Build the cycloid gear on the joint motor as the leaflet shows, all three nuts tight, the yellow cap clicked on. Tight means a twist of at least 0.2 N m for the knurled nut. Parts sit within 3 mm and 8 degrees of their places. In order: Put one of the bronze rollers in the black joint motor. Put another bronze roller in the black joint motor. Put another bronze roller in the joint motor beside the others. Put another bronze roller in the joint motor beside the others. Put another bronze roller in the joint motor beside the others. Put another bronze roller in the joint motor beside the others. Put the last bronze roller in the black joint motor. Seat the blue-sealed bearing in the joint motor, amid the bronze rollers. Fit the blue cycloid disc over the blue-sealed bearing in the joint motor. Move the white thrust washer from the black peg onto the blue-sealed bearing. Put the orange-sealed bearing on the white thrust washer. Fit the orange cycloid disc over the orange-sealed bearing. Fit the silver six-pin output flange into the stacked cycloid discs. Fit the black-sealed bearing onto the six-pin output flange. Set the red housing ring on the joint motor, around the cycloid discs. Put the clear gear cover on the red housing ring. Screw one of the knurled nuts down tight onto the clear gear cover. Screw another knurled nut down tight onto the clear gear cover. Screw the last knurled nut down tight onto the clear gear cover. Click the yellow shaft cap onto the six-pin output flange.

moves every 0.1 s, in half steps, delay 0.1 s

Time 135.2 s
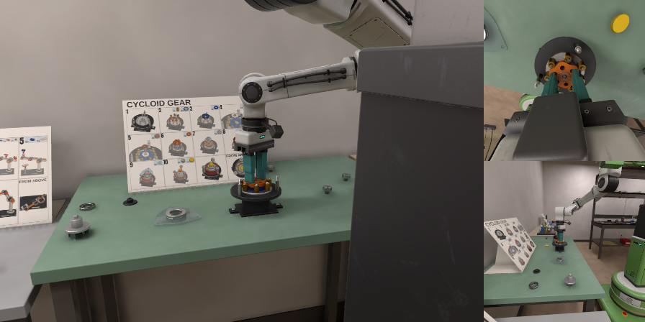C517 R509581470500600500571500570030e588503440

R501478497
R498456497500500500516
R484442495
R462446489
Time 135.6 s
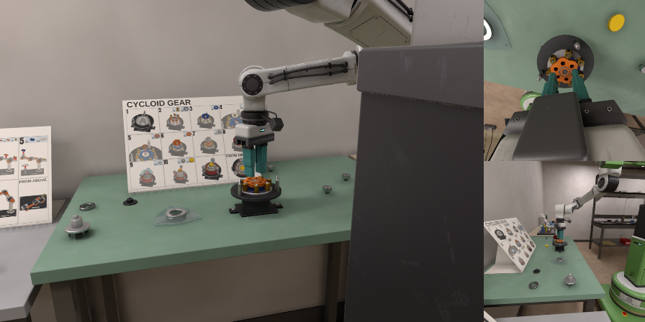C517 R509575469500600500571500570030e588501440

R434470477
R412500470e434524558
R398516466
R398518466
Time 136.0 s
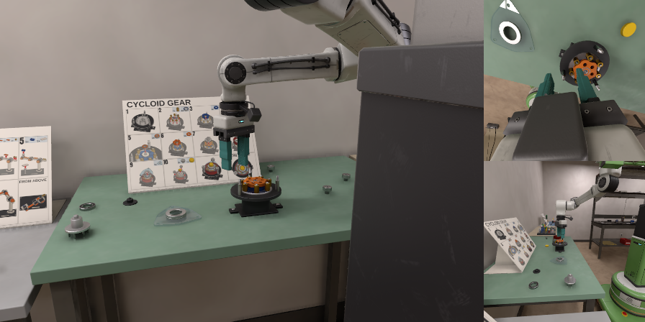C517 R494570465500600500571500570046e580501449

R397518464500500500500
R398516466
R398516466
R398518466e395532534
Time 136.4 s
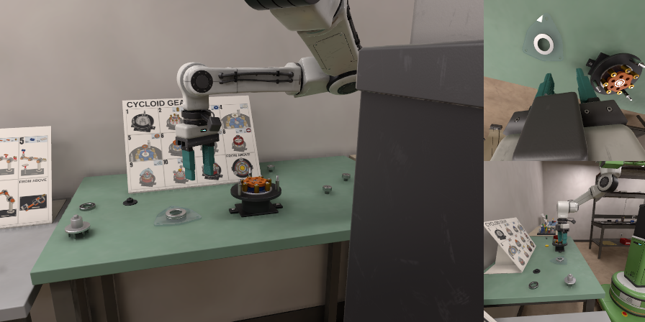C517 R472574457500600500571500570046e561511459

R397518464
R398516466
R398516466
R400518465e393522506
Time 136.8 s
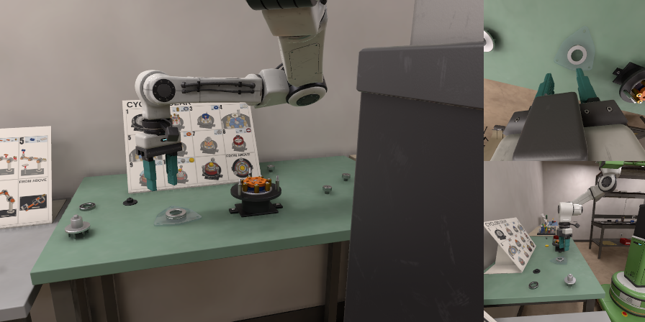C517 R451578450500600500571500570046e538518465

R400518465e393516501
R398516466e393514494
R398516466e394512487
R400516465e398508482
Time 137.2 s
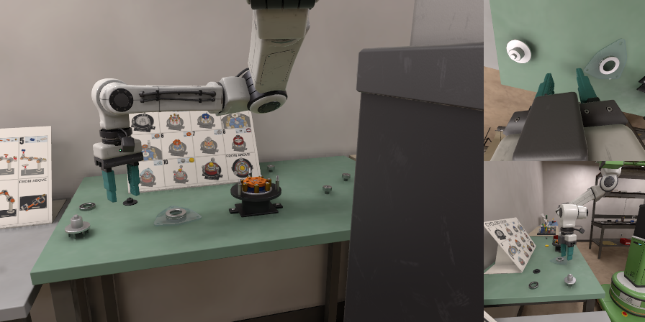C517 R429582443501600500571500570046e515522465

R406516468e405504478
R416514474e416500478
R436510481
R455506486
